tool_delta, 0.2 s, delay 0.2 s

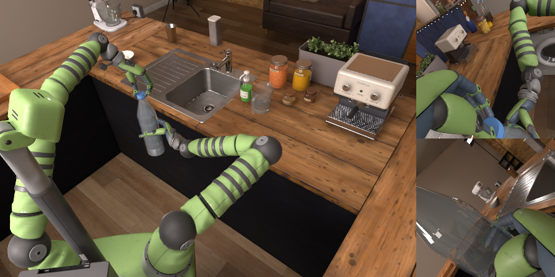R -368 923 1055, -99 7 14, 14 0 99, 72, tips 10 6 148, 22 92 144, 5 93 145. L -348 730 1075, 0 100 0, -100 0 0, 32, tips 16 -18 147, 23 -66 144, 6 -65 144. Camera 1110, -6 69 72, 100 8 0

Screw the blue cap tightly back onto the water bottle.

R502500500500499499485t506532501i499466494m501480496 L499501502501500518485t501485501i499510497m500504498
